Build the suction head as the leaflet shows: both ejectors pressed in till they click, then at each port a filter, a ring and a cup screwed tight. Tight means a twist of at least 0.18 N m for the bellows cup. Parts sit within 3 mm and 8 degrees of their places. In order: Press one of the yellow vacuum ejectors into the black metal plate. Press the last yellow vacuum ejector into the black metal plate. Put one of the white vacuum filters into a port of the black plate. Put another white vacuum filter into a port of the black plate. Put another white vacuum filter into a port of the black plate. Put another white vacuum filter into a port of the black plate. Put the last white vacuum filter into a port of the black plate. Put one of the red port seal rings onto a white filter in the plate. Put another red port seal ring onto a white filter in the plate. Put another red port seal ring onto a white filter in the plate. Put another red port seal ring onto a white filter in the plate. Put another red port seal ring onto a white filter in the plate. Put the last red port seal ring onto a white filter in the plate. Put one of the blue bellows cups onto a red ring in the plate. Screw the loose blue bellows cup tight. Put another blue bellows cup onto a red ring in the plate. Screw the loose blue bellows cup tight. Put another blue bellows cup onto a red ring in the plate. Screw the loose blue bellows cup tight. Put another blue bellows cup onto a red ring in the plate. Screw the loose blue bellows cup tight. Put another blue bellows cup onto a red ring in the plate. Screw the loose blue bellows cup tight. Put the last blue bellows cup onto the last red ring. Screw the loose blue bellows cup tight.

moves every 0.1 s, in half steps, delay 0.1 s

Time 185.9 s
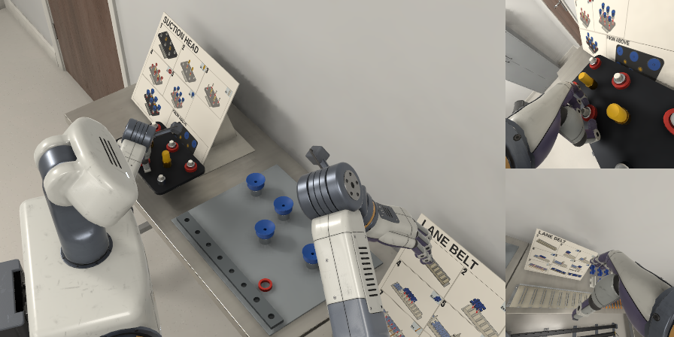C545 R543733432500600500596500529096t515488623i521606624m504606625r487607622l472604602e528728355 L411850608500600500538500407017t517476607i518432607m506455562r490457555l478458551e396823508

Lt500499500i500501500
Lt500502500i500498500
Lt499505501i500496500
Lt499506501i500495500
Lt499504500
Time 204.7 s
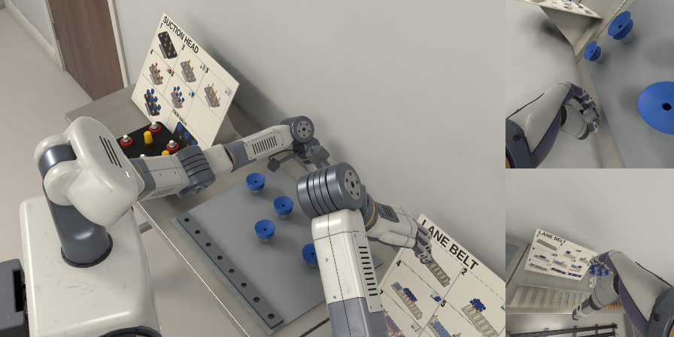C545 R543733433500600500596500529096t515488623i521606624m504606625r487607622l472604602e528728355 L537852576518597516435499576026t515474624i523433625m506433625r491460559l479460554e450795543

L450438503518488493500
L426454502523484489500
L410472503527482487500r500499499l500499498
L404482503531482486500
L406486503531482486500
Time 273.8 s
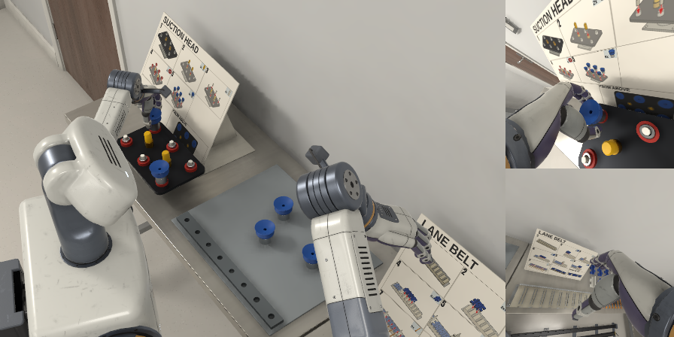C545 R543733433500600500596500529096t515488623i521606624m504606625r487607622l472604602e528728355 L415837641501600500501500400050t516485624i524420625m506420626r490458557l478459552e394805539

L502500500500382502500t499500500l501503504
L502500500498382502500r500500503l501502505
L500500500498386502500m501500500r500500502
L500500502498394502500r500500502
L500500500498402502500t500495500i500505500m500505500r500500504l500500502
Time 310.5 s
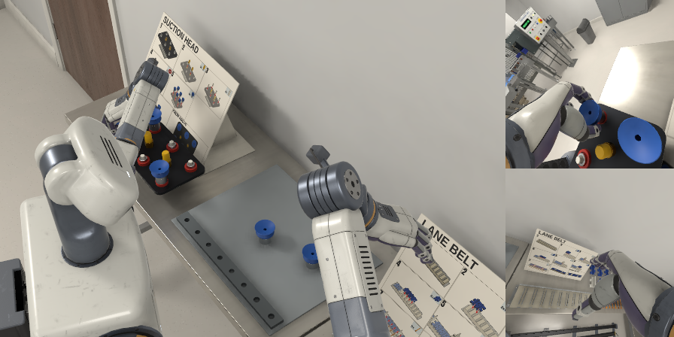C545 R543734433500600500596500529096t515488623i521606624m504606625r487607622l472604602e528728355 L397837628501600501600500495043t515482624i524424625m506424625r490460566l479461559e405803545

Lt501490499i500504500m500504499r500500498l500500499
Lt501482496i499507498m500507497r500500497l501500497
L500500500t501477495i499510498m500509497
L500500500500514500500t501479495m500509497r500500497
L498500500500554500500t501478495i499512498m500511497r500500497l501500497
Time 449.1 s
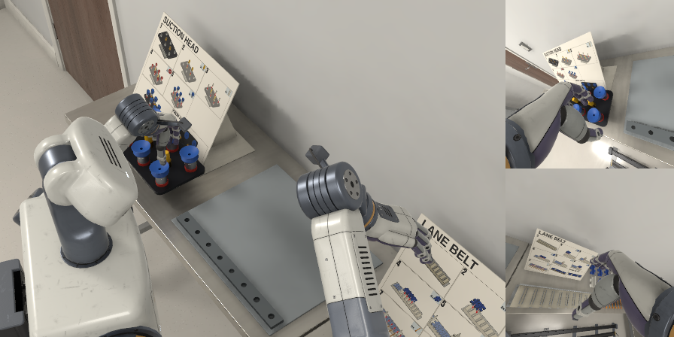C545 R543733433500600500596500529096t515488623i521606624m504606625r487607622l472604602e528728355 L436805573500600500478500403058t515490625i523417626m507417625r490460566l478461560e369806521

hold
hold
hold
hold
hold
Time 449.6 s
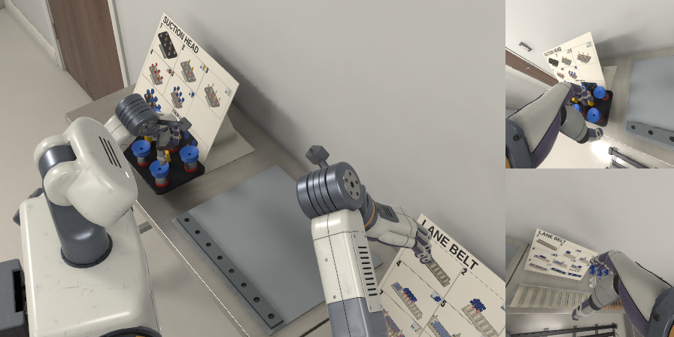C545 R543733433500600500596500529096t515488623i521606624m504606625r487607622l472604602e528728355 L436805573500600500478500403058t515490625i523417626m507417625r490460566l478461560e369806521

done
